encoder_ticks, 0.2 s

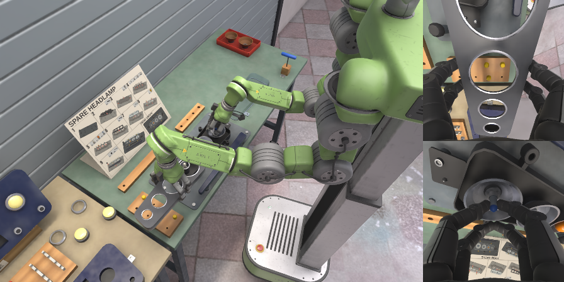R joints -19 -18 33 93 145 104 65, 488 -65 79, 37 10 -92, -20 98 2, 5, tips 18 -10 146, 18 11 147, -18 5 145, -18 -4 146. L joints 13 -9 73 45 53 -139 25, 513 297 159, 0 0 -100, -97 26 0, 91, tips 19 54 147, 18 -53 147, -18 -51 147, -18 52 146. Torso joints 817. Base. Camera 215 751 1094, 20 -58 -79, -94 -33 0
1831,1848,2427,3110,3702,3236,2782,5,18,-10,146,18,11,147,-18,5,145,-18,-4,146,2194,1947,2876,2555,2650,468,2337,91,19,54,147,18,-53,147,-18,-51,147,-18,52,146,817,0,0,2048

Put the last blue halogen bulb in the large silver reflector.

1831,1848,2427,3110,3702,3236,2782,7,18,-12,146,18,12,147,-18,6,145,-18,-6,146,2194,1946,2877,2555,2650,468,2337,77,18,22,144,16,-6,139,-20,-6,138,-20,8,138,817,0,0,2048
